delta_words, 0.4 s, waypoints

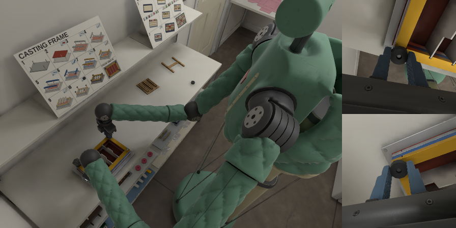R -228 1128 723, 0 100 0, 73 0 -69, 27. L -234 1127 462, 1 100 1, 47 -1 88, 27. Base. Camera 2027, 9 78 62, 99 -12 0

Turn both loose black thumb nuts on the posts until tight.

R left 1 down 3 near 2 ccw 1 open 12 L left 4 down 3 near 3 ccw 2 open 12 B500500500
